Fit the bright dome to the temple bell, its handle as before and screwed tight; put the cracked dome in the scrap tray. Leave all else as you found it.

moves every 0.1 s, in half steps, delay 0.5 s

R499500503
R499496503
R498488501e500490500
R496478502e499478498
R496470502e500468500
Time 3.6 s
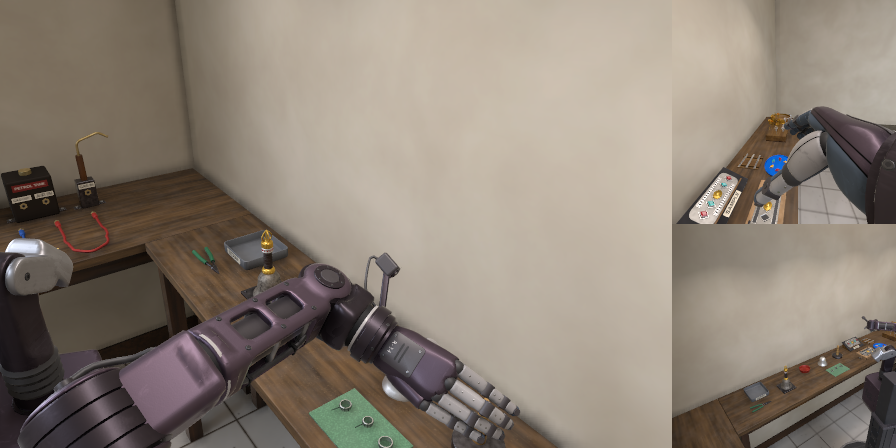C527 R540606360574567509538470413081t513490603i518589604m503590605r489590602l476588586e454583325

R499462503e500464500
R499452503e500460500
R499448503e500458500
R498450501e498456501
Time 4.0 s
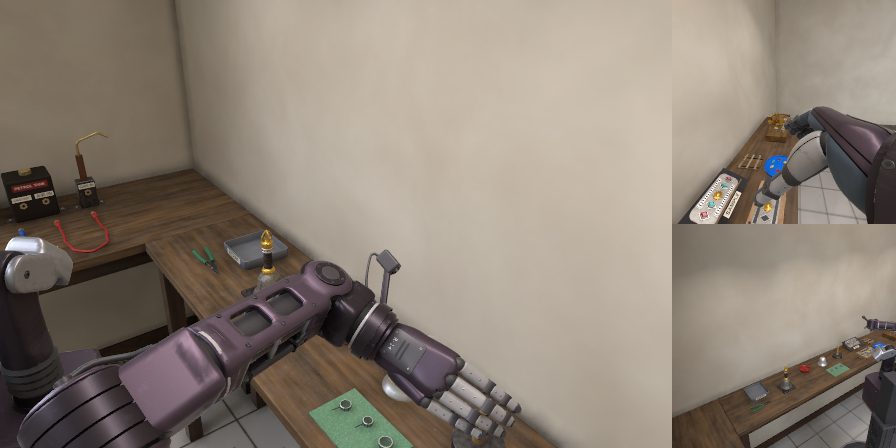C527 R540604360574567509538470413081t513490603i518589604m503590605r489590602l476588586e454583325

R498456501e500458500
R499458503e500460500
R499462503e502462499
R498460501e499460498
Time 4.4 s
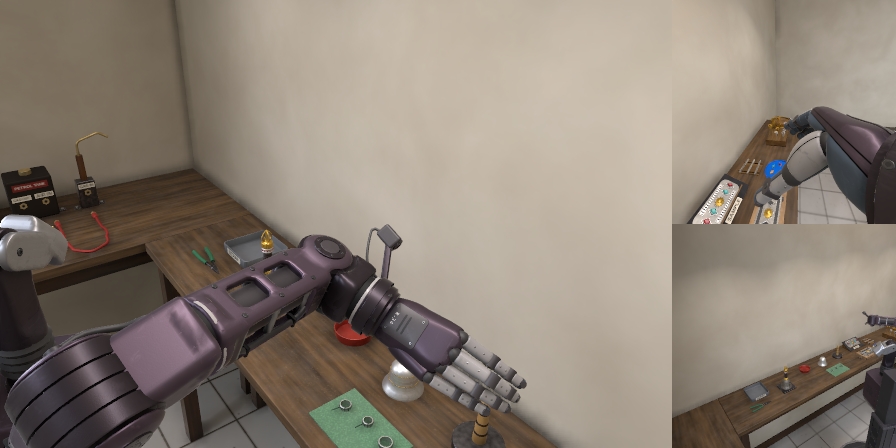C527 R540595360574567509538470413081t513490603i518589604m503590605r489590602l476588586e454575325

R496460502e499460498
R497462504e500460500
R499460503e500460500
R499460503e502460499
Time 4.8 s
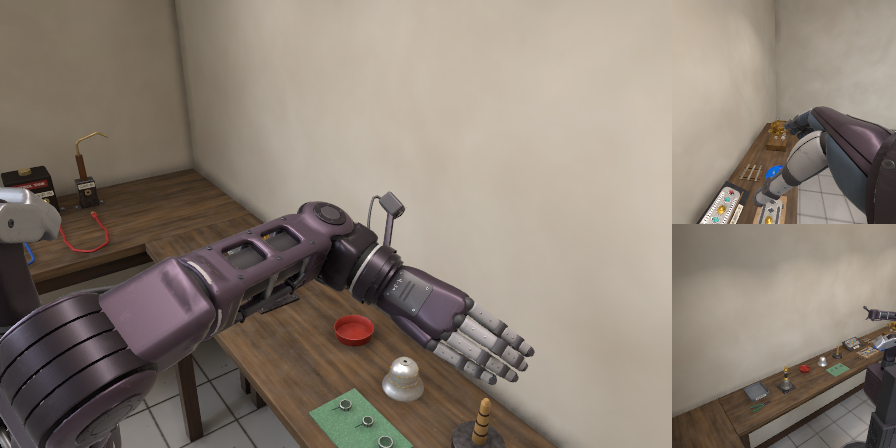C527 R540585360574567509538470413081t513490603i518589604m503590605r489590602l476588586e454566325

R498458501e501458497
R498456501e499458498
R499456503e500460500
R497458504e500460500
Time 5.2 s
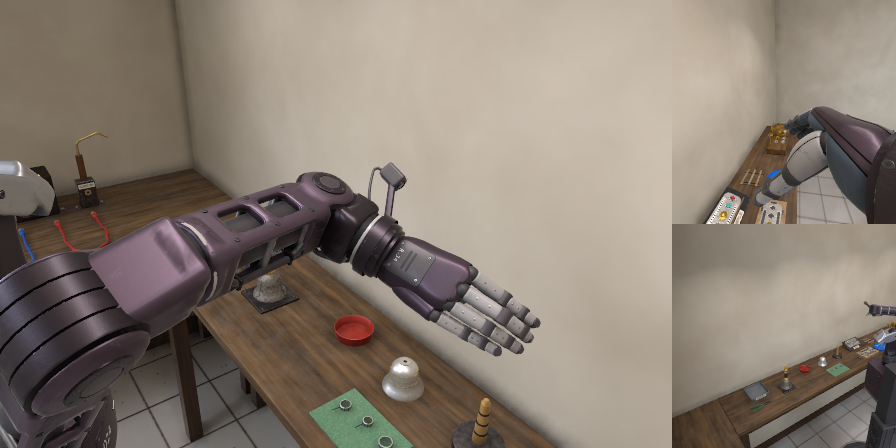C527 R540577360574567509538470413081t513490603i518589604m503590605r489590602l476588586e454557325

R497460504e500460500
R498460501e499460498
R498458501e500460500
R499460503e500460500
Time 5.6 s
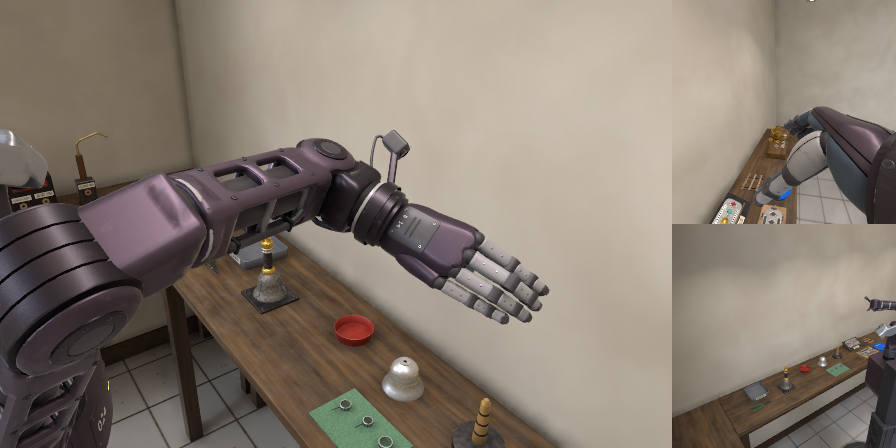C527 R540567360574567509538470413081t513490603i518589604m503590605r489590602l476588586e454548325

R499460503e500460500
R499462503e501460497
R496464502e501460497
R496472502e501462497
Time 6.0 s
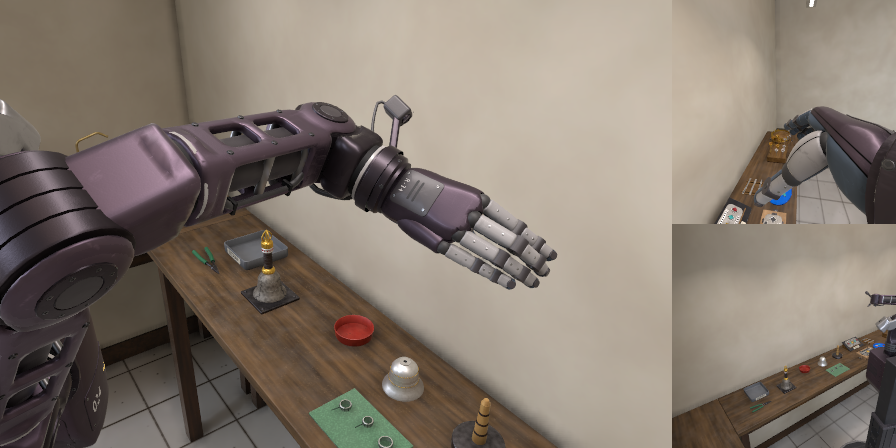C527 R540559360574567509538470413081t513490603i518589604m503590605r489590602l476588586e454539325

R499480503e502474499
hold
R499498503
hold
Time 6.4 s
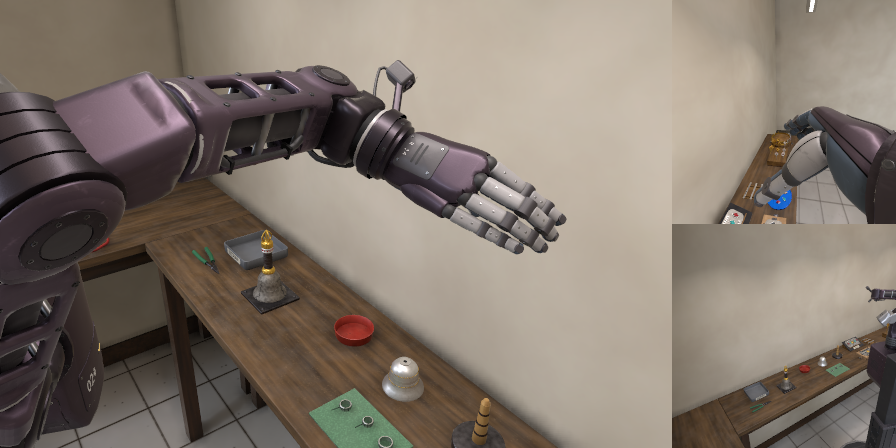C527 R540550360574567509538470413081t513490603i518589604m503590605r489590602l476588586e454530325

hold
hold
B500505505
B501515513
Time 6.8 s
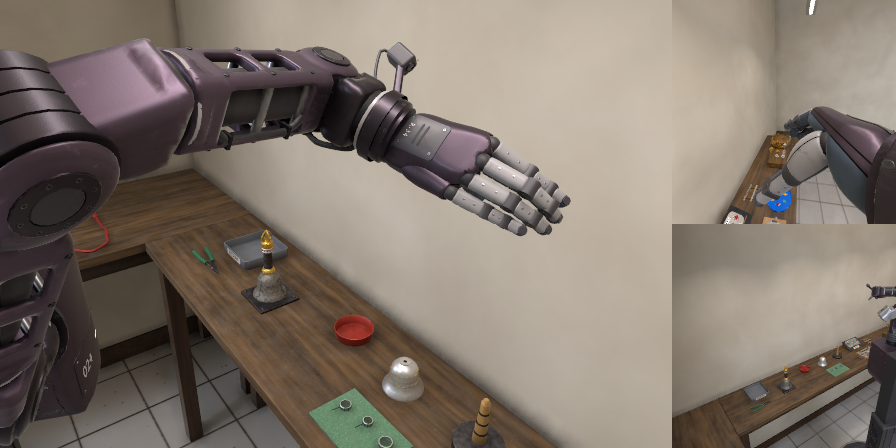C527 R540547360574567509538470413081t513490603i518589604m503590605r489590602l476588586e454525325

B502526524
B503537533
B503547542
B503554548
B503560555
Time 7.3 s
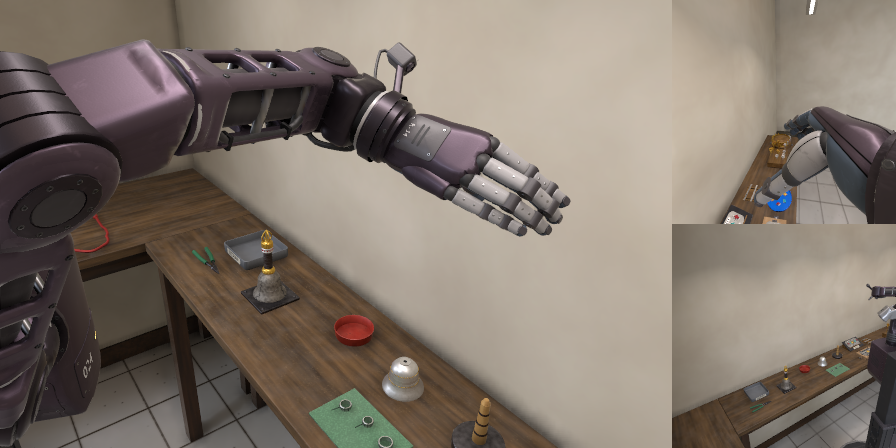C527 R540547360574567510539470413081t513490603i518589604m503590605r489590602l476588586e454525326

B503563558
B503566560
B503565559
B503563557
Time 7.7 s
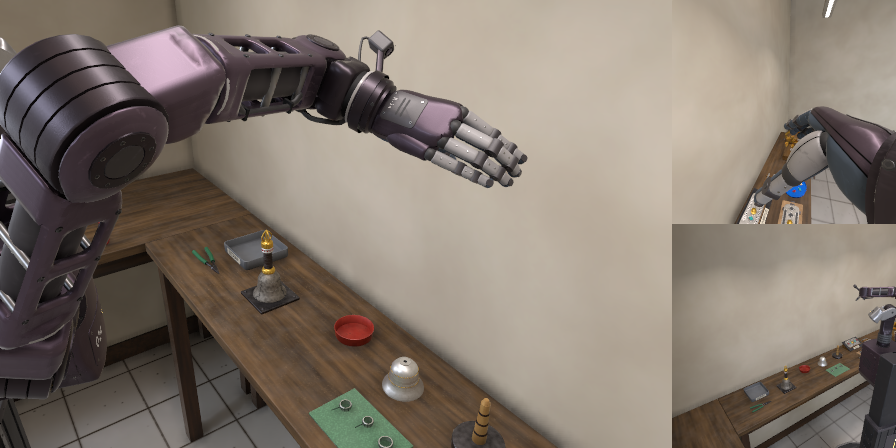C527 R538547390573567517547470417081t513490603i518589604m503590605r489590602l476588586e456525348

B502559554
B502554549
B503545541
B503536533
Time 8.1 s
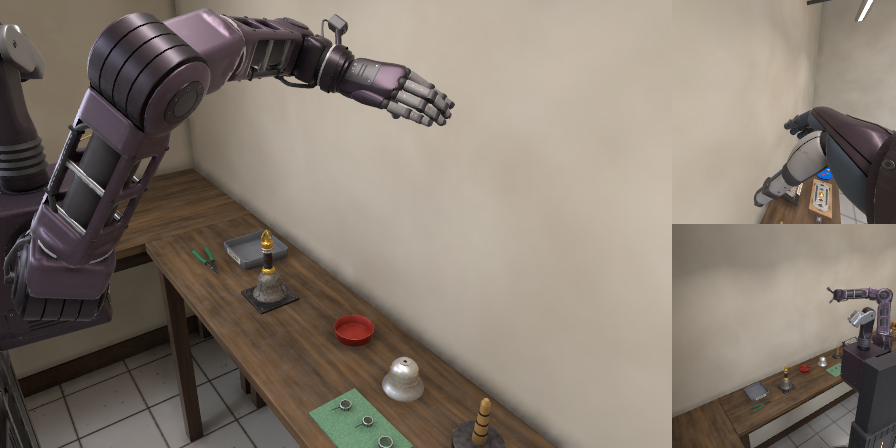C527 R528547442569567529560470426081t513490603i518589604m503590605r489590602l476588586e455525386

B502526524
B501515514
hold
hold
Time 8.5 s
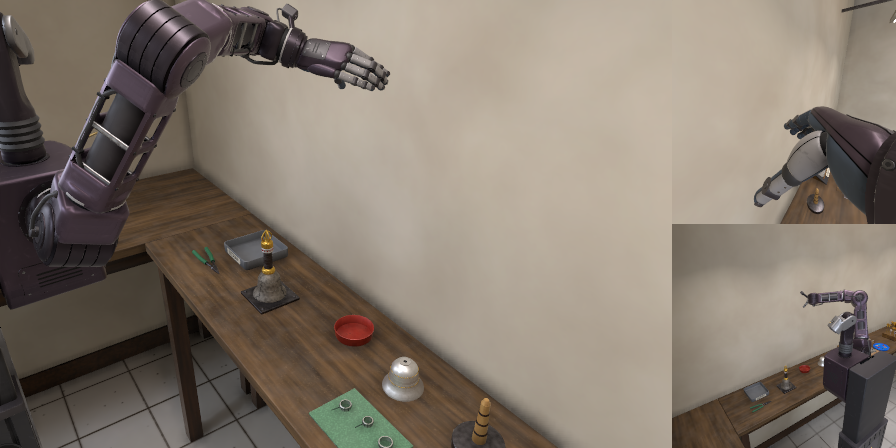C527 R510547489563567539572470437081t513490603i518589604m503590605r489590602l476588586e447525421

hold
hold
R494498505
hold
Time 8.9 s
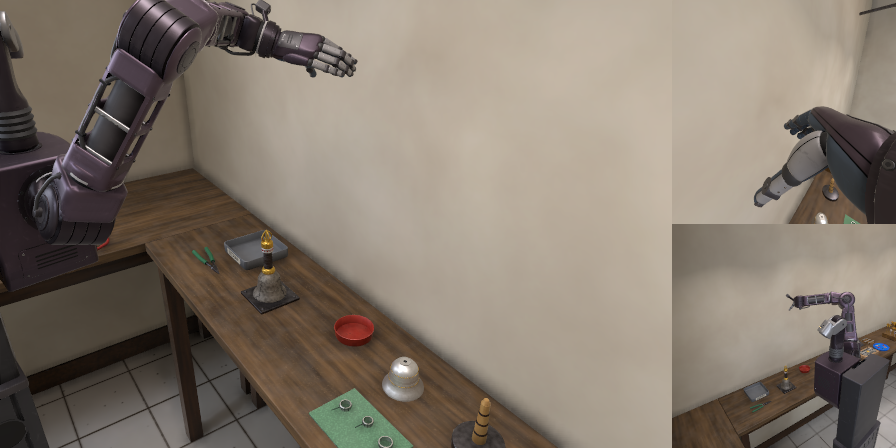C527 R498547511560567544576469443081t513490603i518589604m503590605r489590602l476588586e442525437

hold
hold
hold
hold
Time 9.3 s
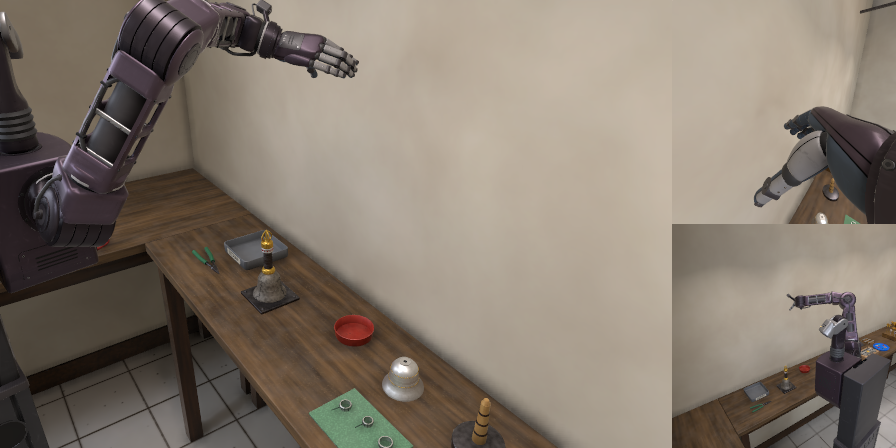C527 R499547509560567544576470443081t513490603i518589604m503590605r489590602l476588586e442525437

Ri501500500r500487501l500496502
Ri502500500m501500500r500463494l502476506
Rm502500500r502448471l505451493
Rr502460456l506451469
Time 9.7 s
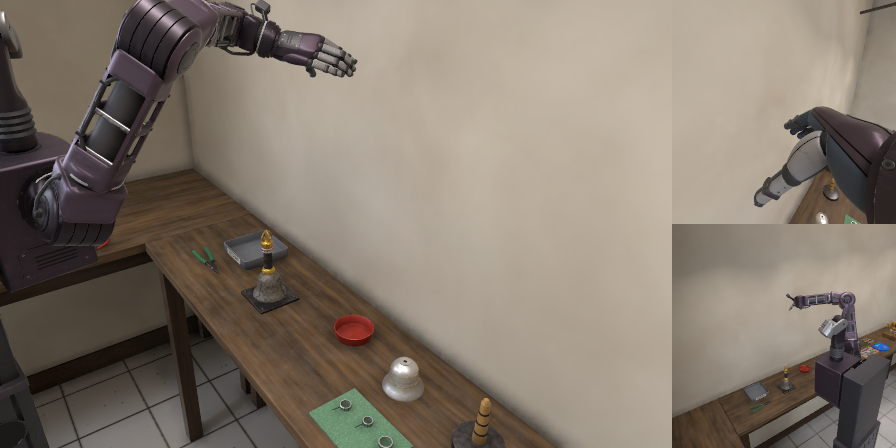C527 R499547509560567544576470443081t513490603i518589604m503590605r489590602l476588586e442525437

Rr502484464l504473462
Rr501497484l501494472
Rl500501489
R496500502t500503501i500496501m500496500r500500496l500501496
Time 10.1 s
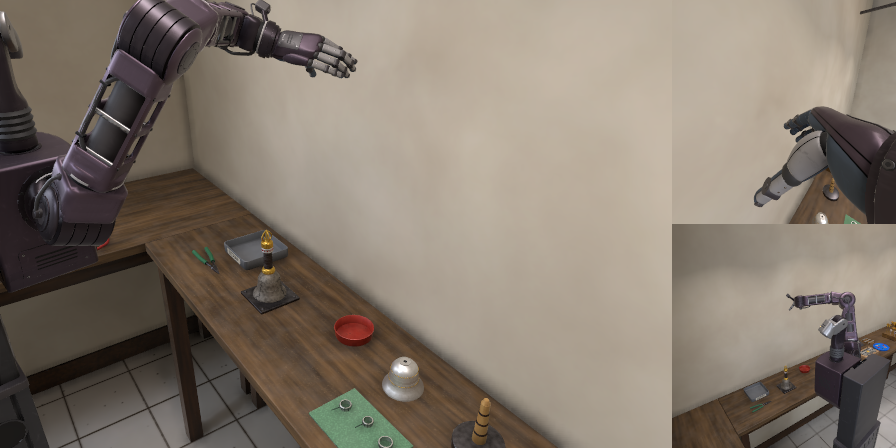C527 R499547510560567544576470443081t513490603i519589604m504590605r489573603l477579589e442525437

R495506503498500501500t500512501i500485501m500488500
R489514505496498502500m500488500
R482528509496496504500t500512500i500490500m500488500
R476544514493494508500t500509501i500498500m500495500l500500499
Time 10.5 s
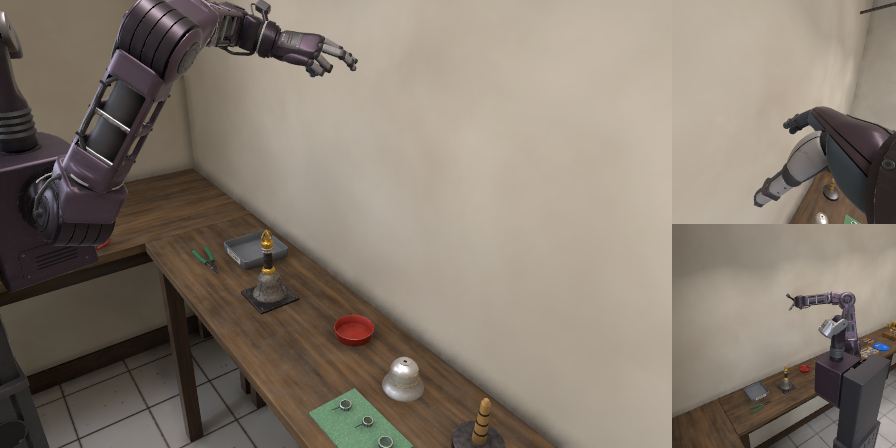C527 R499547509560567544576470443081t513489603i520589604m505590605r492534559l482532554e442525437

R467562519488492513500t500503500i500499500l501500500
R462576521487490515500t500511500i500495500m500495500l500500499
R456584524486488516500t500499499i500499500m500499500l500499500e493496526
R455588527484488517500e486494534
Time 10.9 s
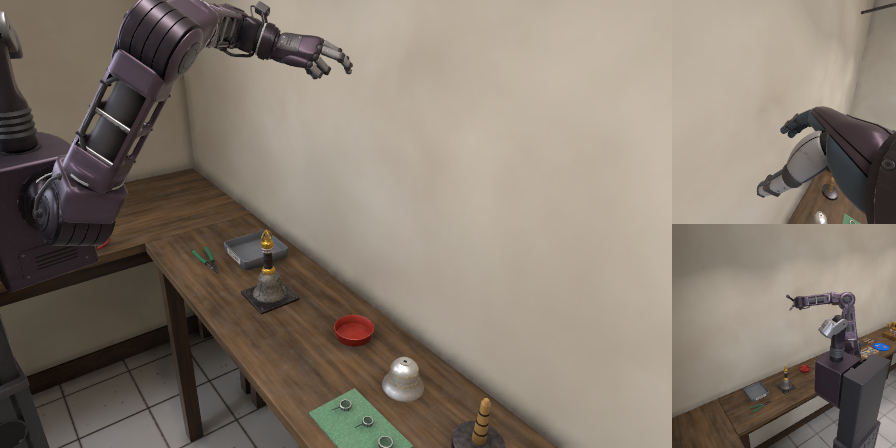C527 R498549510559568544577470444066t513499605i520576606m505579605r492534555l482533550e442525438

R454588525484488517500t500495500e498504537
R456588524486488516500e512512537
R456588524486488516500e513516540
R454590525484488517500l500501500e512520546
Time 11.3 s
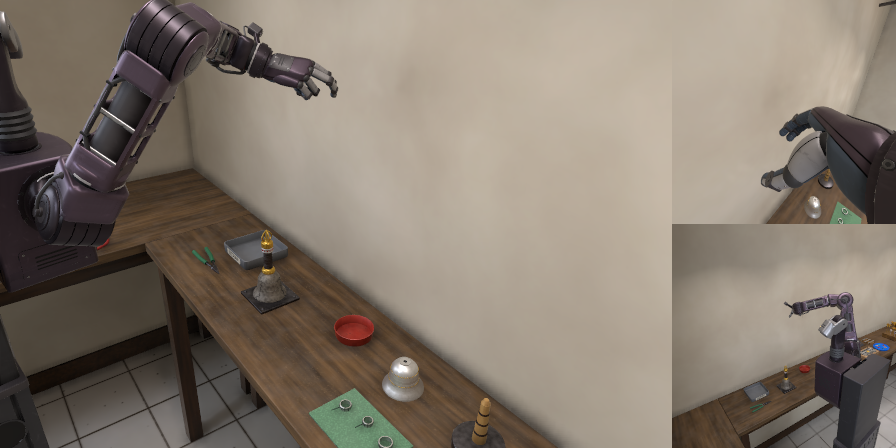C527 R491562513551575542582472450052t513508605i520572606m505573605r492534555l482533550e443526440

R455588527484488517500e513524549
R455588527486488516500e514528551
R454590525484488517500e513530554
R454588525484488517500e518540554
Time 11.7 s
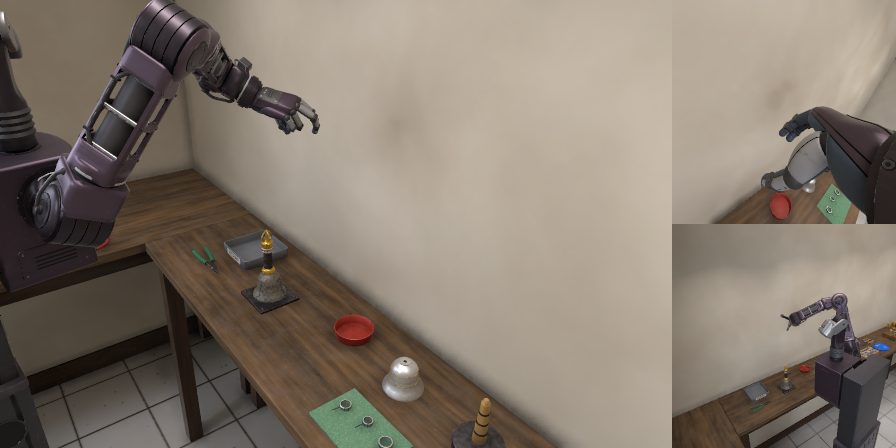C527 R482582518538585537589478461055t513506605i520572606m505573605r492534555l482532550e443527448

R455586527486488516500e521546552
R459584525486488516500e514546551
R463574521487490515500
R468562516490492512500
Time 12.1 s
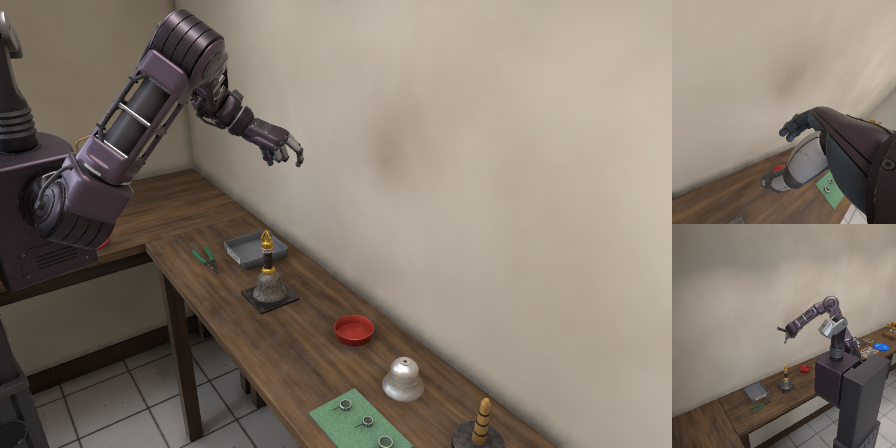C527 R472602524524593529595485471055t513505605i520572606m505573605r492534555l482533550e445532459

R477542512495494507500
R486524507496496504500
R490510503
R496504500
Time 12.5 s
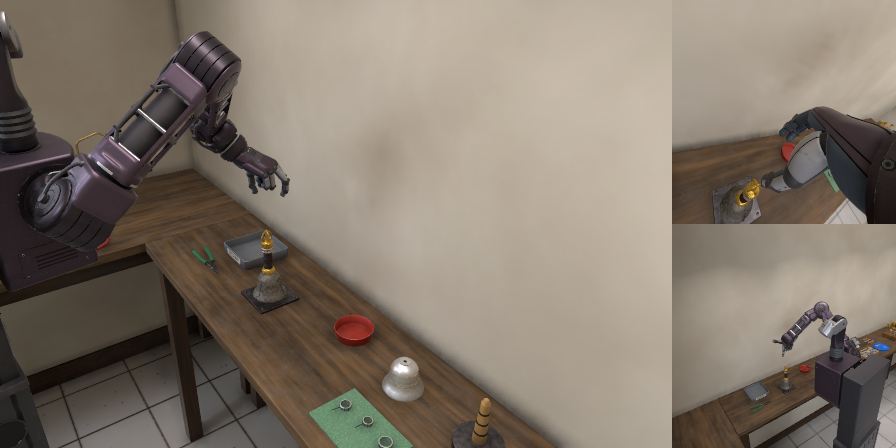C527 R463621529510598519598494481055t513505605i520572606m505573605r492534555l482533550e449541471

hold
hold
R498498501
hold
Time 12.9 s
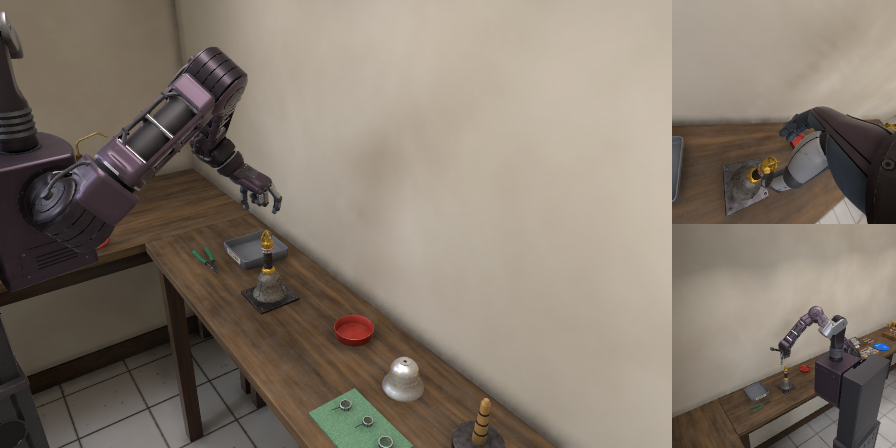C527 R458631531502599514599500486055t513505605i520572606m505573605r492534555l482533550e450547478

R499500498498502501500
R504508494495510503500
R506518490492520502500
R510524488490526503500
R512526487488530504500
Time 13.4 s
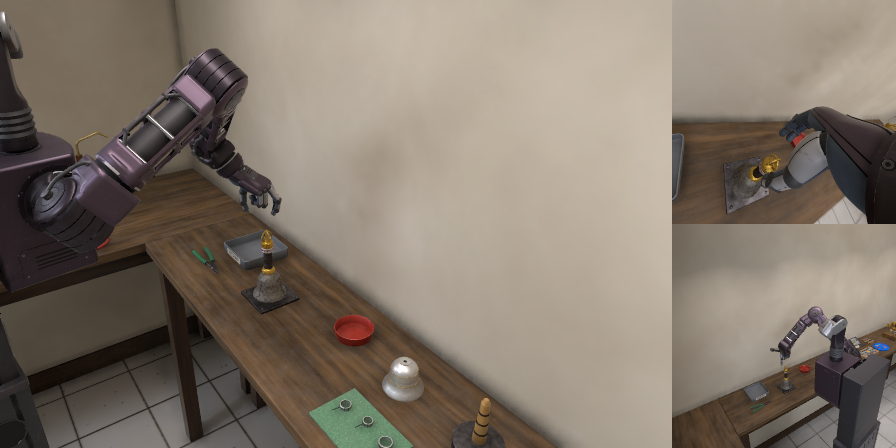C527 R457632532502599514599500486055t513505605i520572606m505573605r492534555l482533550e450547478

R511526486488532504500
R508528489490532503500
R505530493494532501500
R503530496496532502500
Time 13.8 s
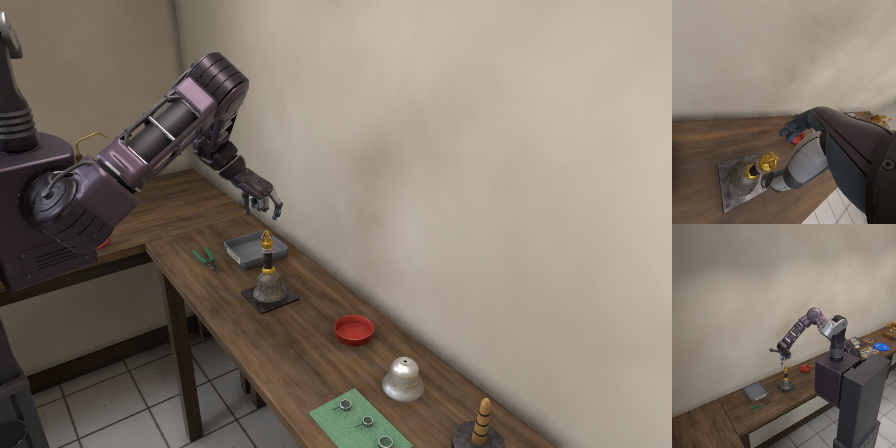C527 R459635530502600509597500476055t513505605i520572606m505573605r492534555l482533550e450549480

R499530498498532501500
R497530499500532500500e492526524
R497530499499532498500e487524524
R496530500500532500500e489526523
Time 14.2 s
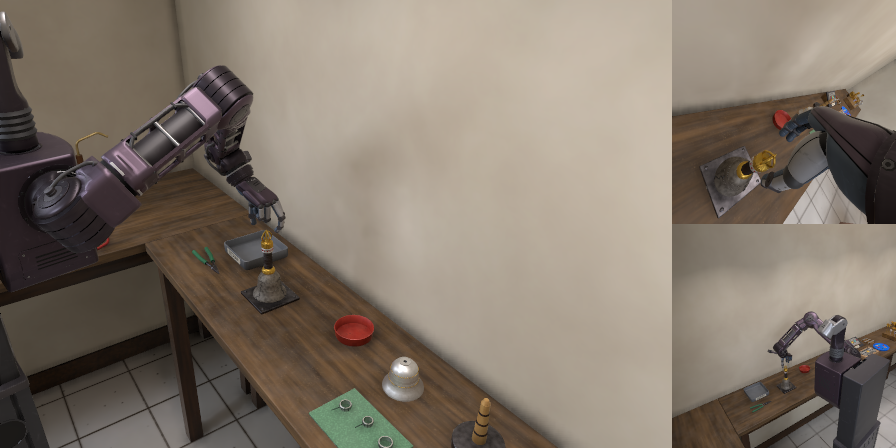C527 R461641527500600501588500453055t513505605i520572606m505573605r492534555l482533550e450555484

R498526501500528500500e489522519
R498518501500520500500e493516513
R497508499500510500500
hold
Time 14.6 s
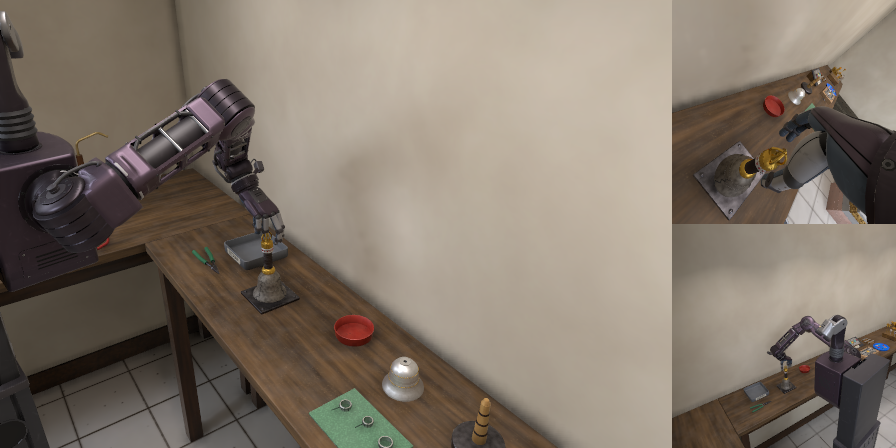C527 R462648527500600500575500433055t513505605i520572606m505573605r492534555l482533550e450562489

hold
hold
hold
hold
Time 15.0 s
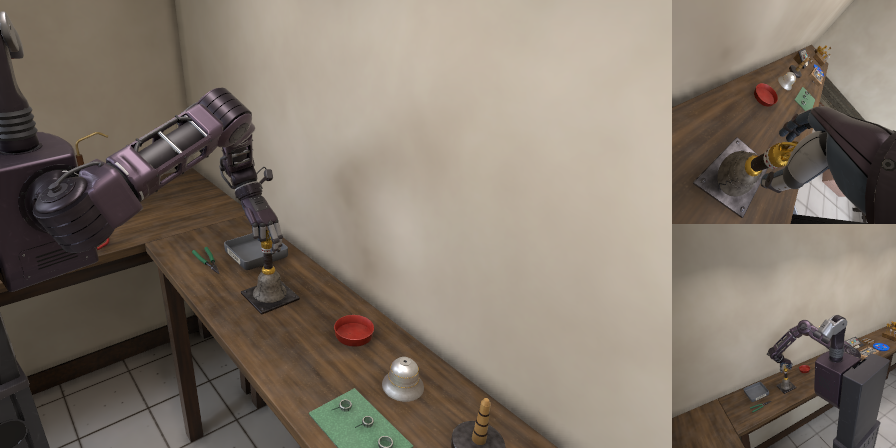C527 R461653527499600500561500421055t513505605i520572606m505573605r492534555l482533550e448567493

hold
R497498499
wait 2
R496496500t500502500i500497500m500496500
R494494501501498497500t500509500i500496500m500495500
R494496501501496497500i500496500m500495500
R496498500500494500500t500508500i500490500m500490500
Rt500510500i500488500m500488500
R499500498500496500500t500510500i500488500m500488500
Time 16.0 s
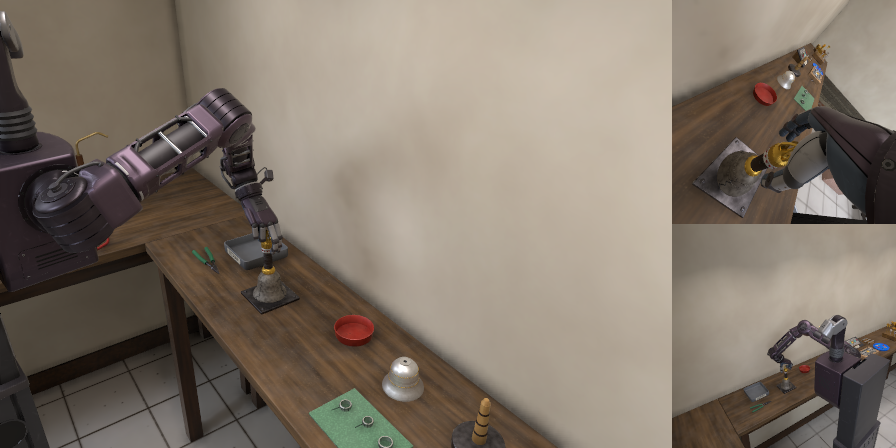C527 R461653527500600500561500421055t513505605i520572606m505573605r492534555l482533550e448567493

R499500498500496500500t500510500i500494500m500495500
R497498499500496500500t500501500i500497500m500497500
R498498501500496500500t501513496i499493498m500495498r500500499l501500499e507504496
R498500501500492500500t502525491i498487496m500489495r500500497l501500498
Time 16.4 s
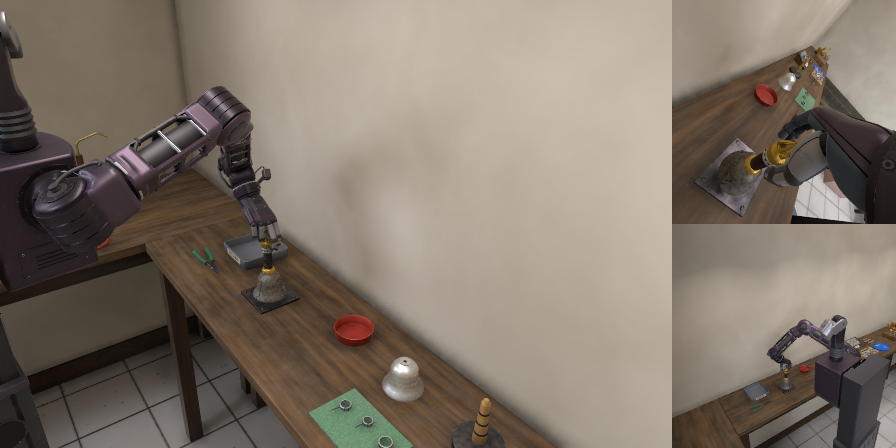C527 R461652527500600500563500422040t513514605i520566606m505566605r492534555l482533550e447566493

R497500499500474500500t503533485i498482493m499485492
R497498499500456500500m499485493l500500498
R497498499500448500500t503533485i498480493m499484493r500500498l500500498e509482482
R497498499500442500500r500500498
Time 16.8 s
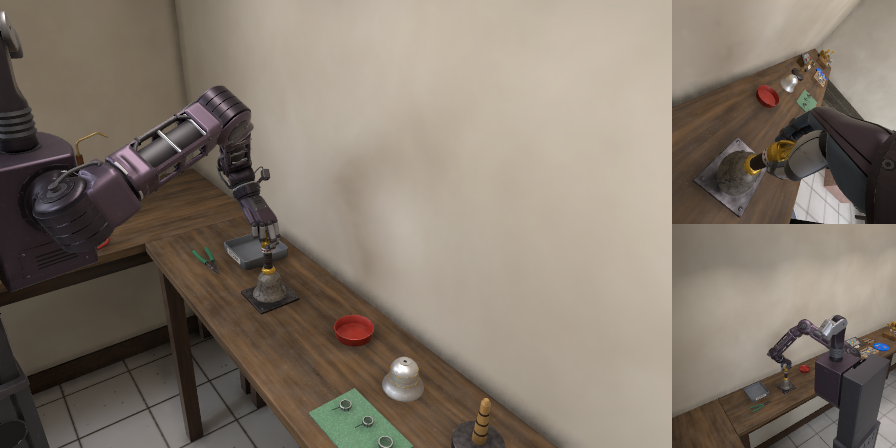C527 R461652527500600500565500424024t513520606i520557606m505557606r492534555l482533550e448566493

R499498498500424500500t502529488i497482494m501486494r500500498l501501498e525482465
R499498498500404500500t500522492i497486496m502489496r500500498e552498443
R497498499500396500500r500500498l500500498e566514427
R498500501502392499500t500524491i497486495r500500498l500500498e571522413
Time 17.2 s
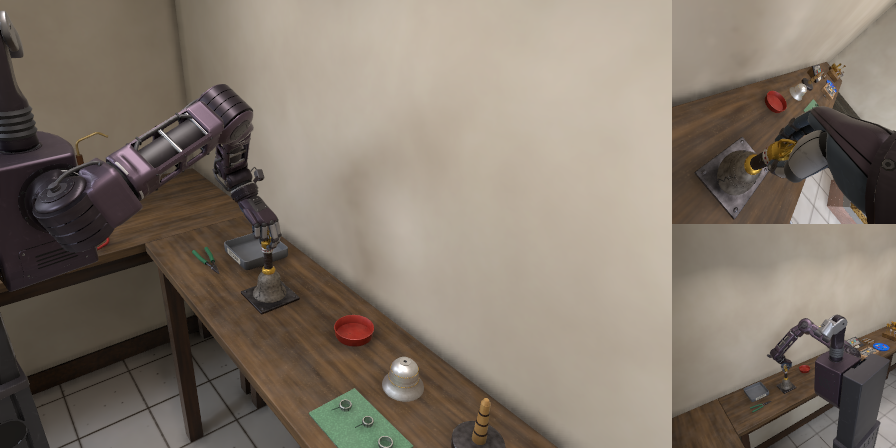C527 R461652527500600500578500438020t514523604i520556605m504555605r492534553l482533548e449565491

R498500501503394501500i497485495r500501498e573540399
R496500500501394502500e572560384
R497500499500394500500e558568384
R497500499500394500500e540558397
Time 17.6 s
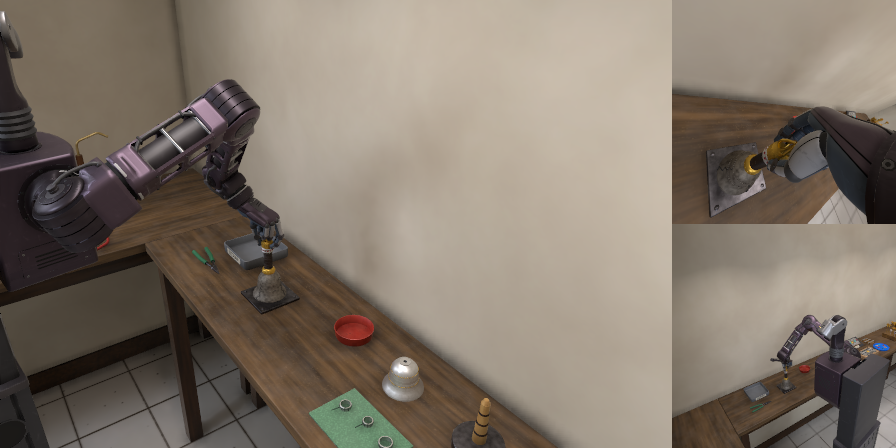C527 R461652527500600499599500489020t514523604i521556606m505555605r492534550l483534545e455562483

R498500501500402500500e522530427
R497502499500408500500
R498500501501432502500
R499500503501468502500
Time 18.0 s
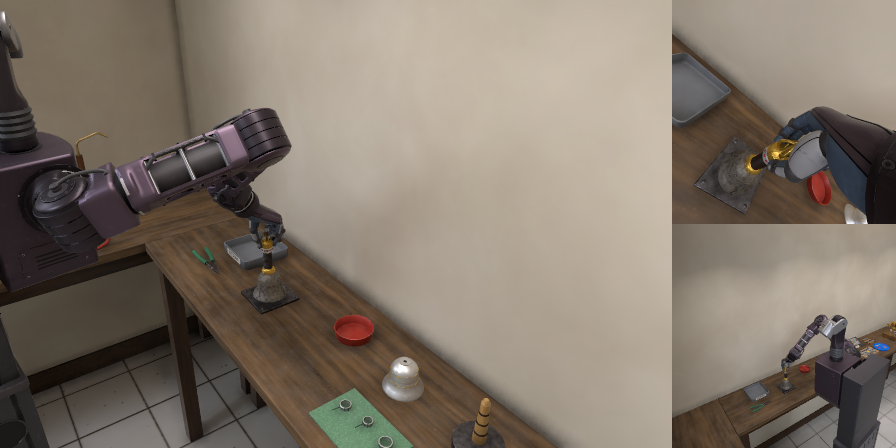C527 R461652527500600500577500564021t513522604i521556606m505555605r492534548l482534543e470570462

Rt501521493i497487496m500490496r499501499l500501499
Rt500517495i498489497m500492497
hold
Rt500519495r500501500
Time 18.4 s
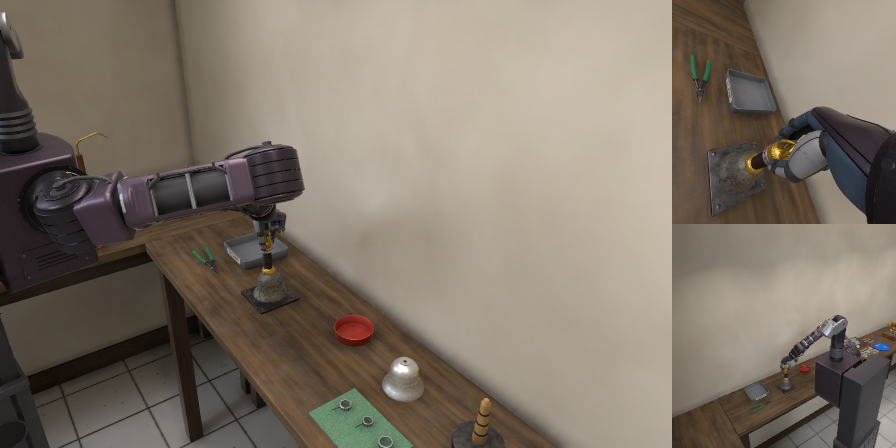C527 R461652526501600500513500599021t513522604i521556606m505555605r492535548l482534543e475576447

Rt500512497i498493498m500495498
R498500501500498500500t500502500i499499500m500499500r500499500e504508494
R497500499499510498500t500499500i500502500m500502500r500499500e508528485
R496502497497546499500t500497500i500504500m500504500e513558478
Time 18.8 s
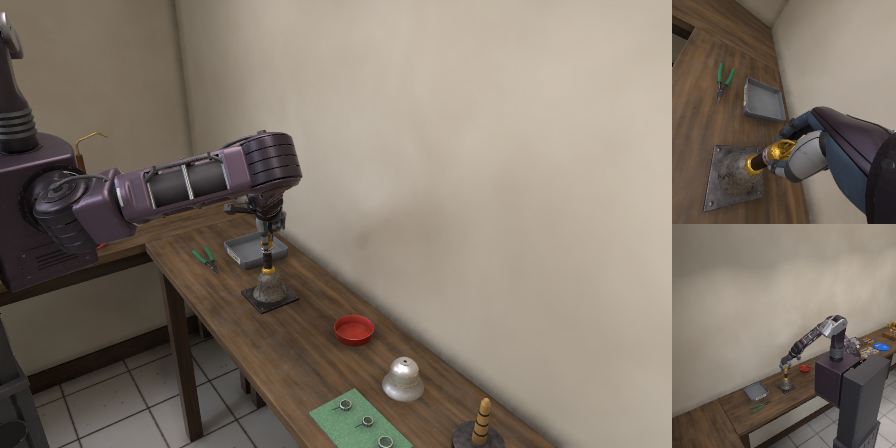C527 R461652527500600500499500600021t513522605i520556606m505555605r491535547l482535543e474573448

R497500499500580500500t500494500i500507500m500507500r500500501l500500501
R501498502502600499500m500506500r500499503l500499503
R497498504502606499500t500498499i499503499l500498505e489514563
R495498503502610499500i499500500m500500499r500499505l500499503e478474589
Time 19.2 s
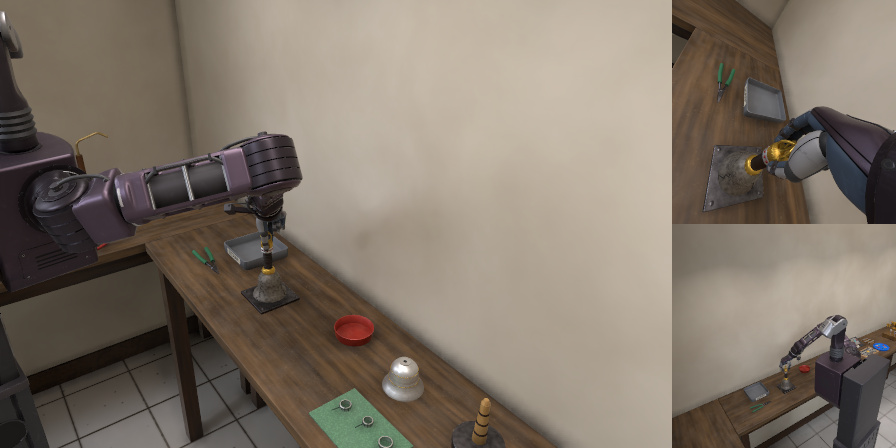C527 R461652527500600500499500600023t513520605i520556606m505556605r491535547l482535542e475573448

R496498502499610498500t500501500i500499500m500499500r500500504e458444613
R498498501499612498500i500499500r500500503l501500501e444434615
R500498500499610498500r500500503e431436608
R500496500499612498500r500500502l500500501e423446601
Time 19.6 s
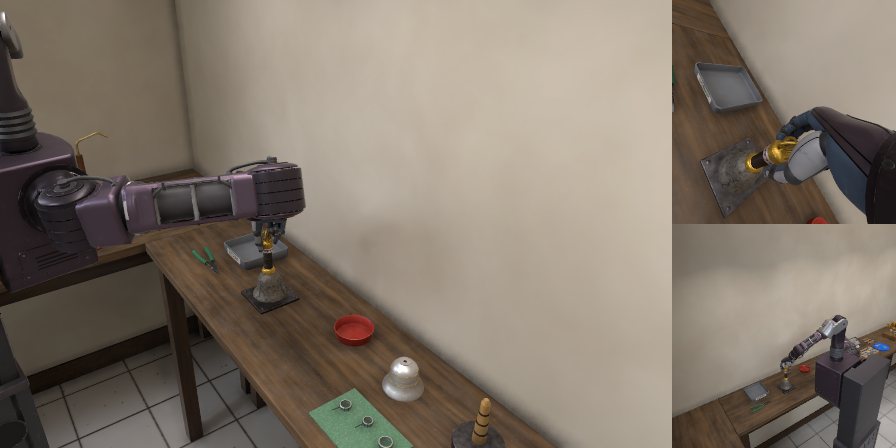C527 R461652526499600500556501583036t513515605i520563606m505563605r492534549l482534544e476584448

R500496500497612499500l500500501e423462588
R498496501497610499500l500500501e428476574
R498496501499606498500t500505500i500495500m500495500l500499502e435488562
R496496502500570500500t500506500e455494540
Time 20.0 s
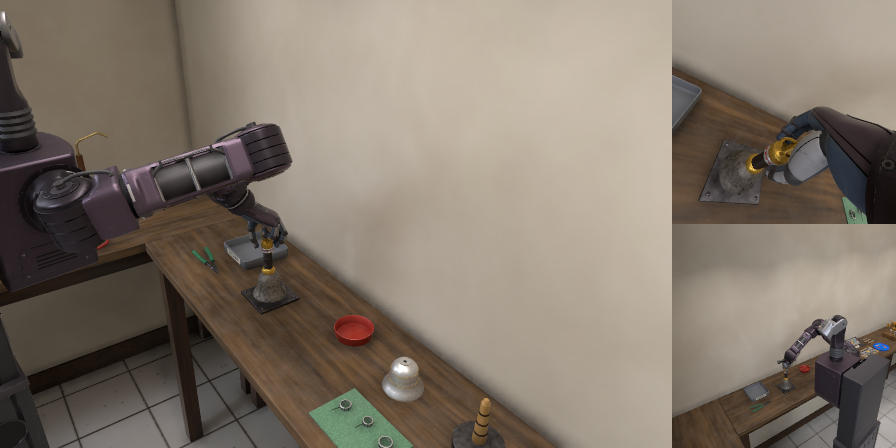C527 R461652527499600501599501516034t513516605i520562606m505563605r492534554l482533547e469576469

R496496502500528500500t500506500i500495500m500495500
R497498499500508500500t500505500i500495500m500495500
Rt500501500i500499500m500499500
R498498501500502500500t501512497i499494499m500495498r500500499l501501499
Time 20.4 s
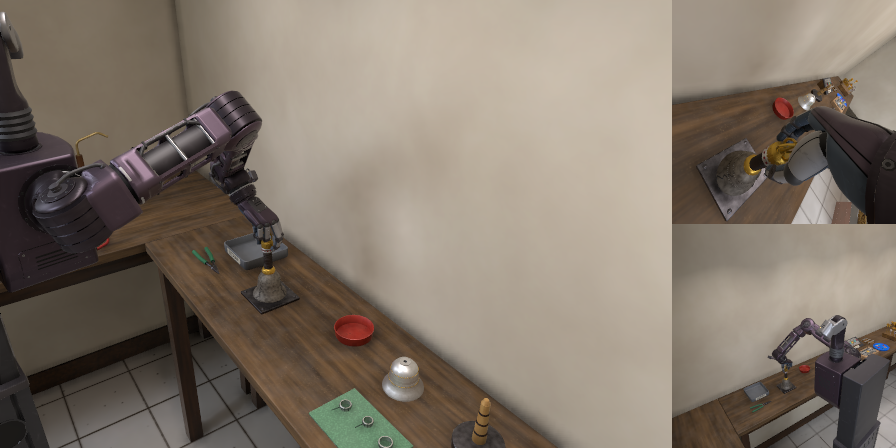C527 R461652527500600500578500438034t513516605i520562605m505563605r492534555l482533549e453567488

R498498501500498500500t502523492i498490497m500490496r500500498l501501498
R497500499500460500500t503530488i498485495m499486494r500500497e509488487
R499498498500416500500l501500498
R499498498500394500500t503529488i498483494m499485494r500500498l500500498e521466462
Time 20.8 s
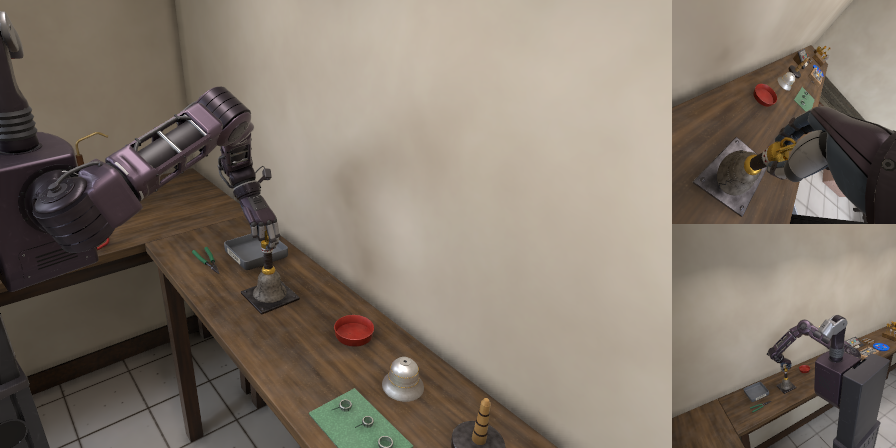C527 R461652527500600500562500421024t513521605i520557606m505557606r492534555l482532550e447567493

R499500498500390500500r500500498e548488445
R497500499500390500500r500500498l500500498e568508426
R497500499500388500500e570516416
R497500499501388502500r500500498l500501498e575534400
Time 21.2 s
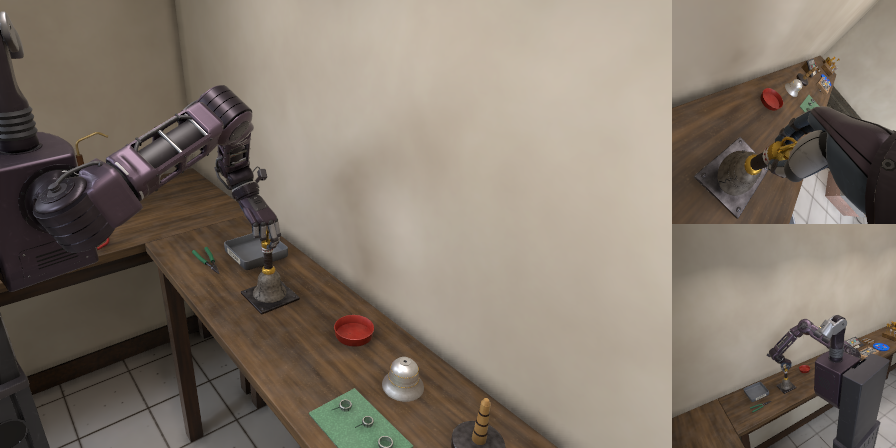C527 R461652527500600500576500436021t513523604i520557606m505556605r492534553l482533548e448566492

R498500501501390502500e578558383
R498500501500390500500e568572377
R499500498502392499500t501528488i498484495m501487495r500501498l500501499e545560393
R499500498500398500500e523530421
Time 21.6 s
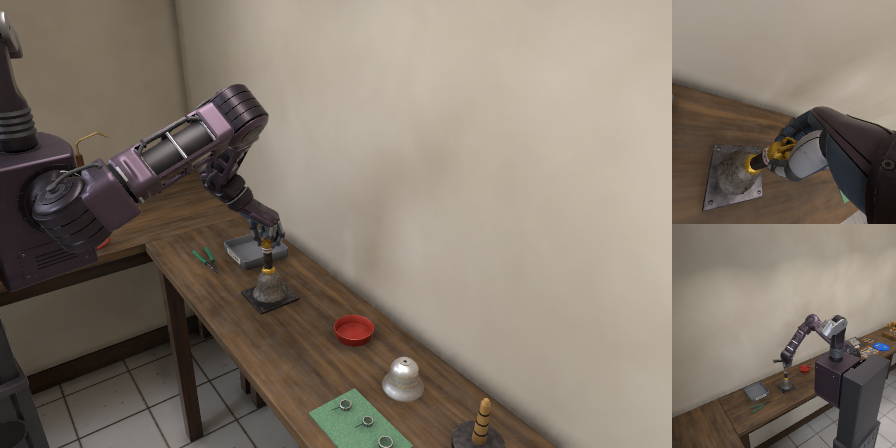C527 R461652527500600499599500513020t514523605i520556605m504556605r492534551l482533546e457563481

R497502499498404501500
R499500503501426502500t501516495i498491497m500492497
R502498504503462501500t501502500i499499500m499499500r500500501e496484502
R498500501500506500500t501498500i500502500m499502500e508524485
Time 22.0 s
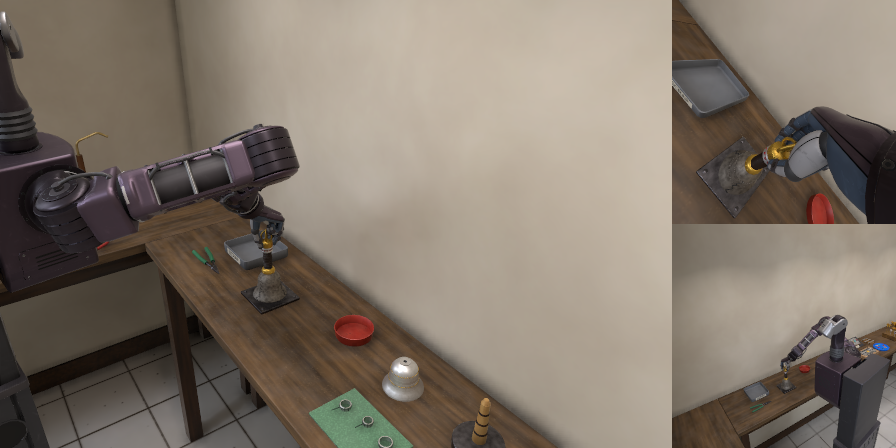C527 R461652527500600499557501582020t514523605i520556605m504556605r492534549l482534544e472573458

R496502497498552501500t501497500i500504500m500504500e515562477
R499500498500586500500t501494500i500507500m500507500r500500501l500500501
R501498502501604497500m501506500r500500503l501498503
R497498504501608497500t500497500i499502500r500499503l500499503e491512563
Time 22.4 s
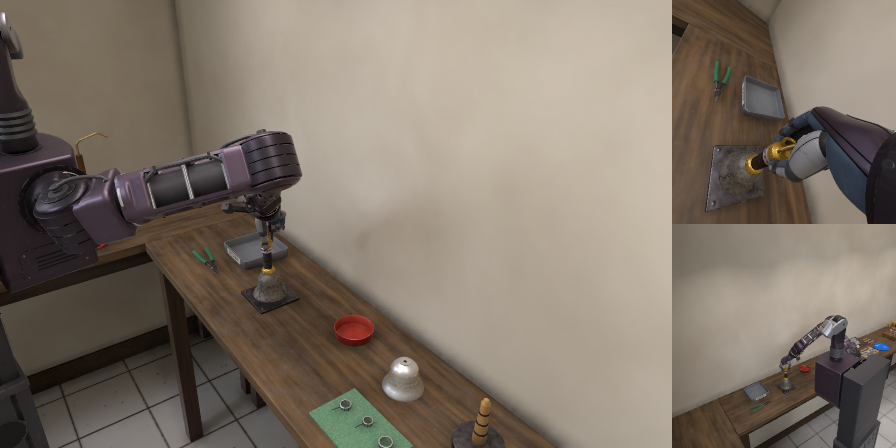C527 R461652527500600500500500600021t512522604i521556605m505556605r492534548l482535543e474572449

R496498504502610499500t499500500m501499500l501498503e476478590
R497498504499610498500r500500502l500499503e458446608
R498498501499610498500r500500502e441434614
R500498500499610498500e428432607
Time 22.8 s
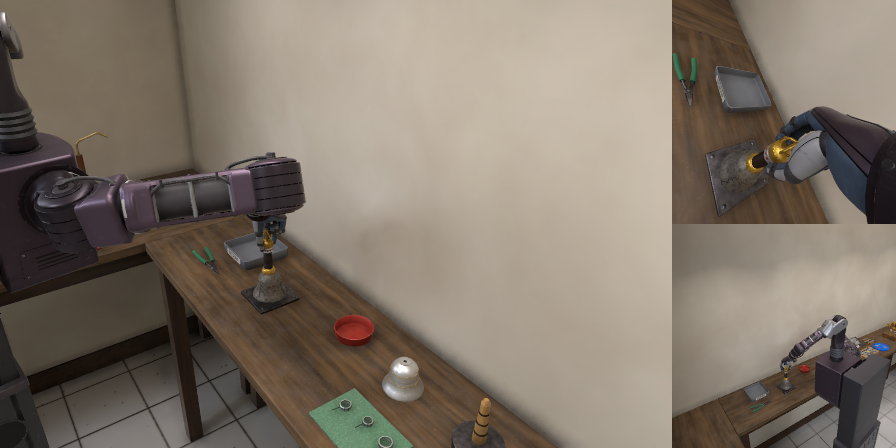C527 R461652526499600499542501591032t513517605i521562606m504562606r492534549l482535544e476582447

R499498498498612496500r500500502l500500501e423446597
R499496498499612498500l500500501e424464585
R498496501499612498500r500500502e428478572
R498496501499600498500t500506500i500494500m500494500e437490558
